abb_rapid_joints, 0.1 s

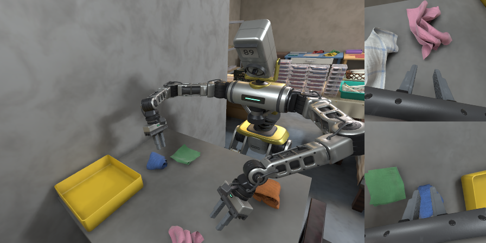R joints 96 53 -90 83 104 -84 -65, 516 -265 146, 6 26 -96, 99 8 8, 22. L joints 95 34 -111 82 79 -37 26, 624 126 70, 54 -30 -79, -50 -87 -1, 34. Torso joints 332. Base. Camera 943 330 637, -63 -63 -45, -68 73 -8
T_ROB_R: MoveAbsJ [95.6,52.6,-90.5,82.8,104.1,-83.6,-64.9], vmax, fine, tool0;
T_ROB_R: g_MoveTo 21.8;
T_ROB_L: MoveAbsJ [94.6,34.1,-111.0,81.8,79.5,-36.6,26.5], vmax, fine, tool0;
T_ROB_L: g_MoveTo 34.2;
Set_torso [332.0];
Set_base [0.0,0.0,0.0];

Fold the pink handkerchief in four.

T_ROB_L: MoveAbsJ [92.9,32.4,-110.8,79.1,79.6,-35.7,25.7], vmax, fine, tool0;
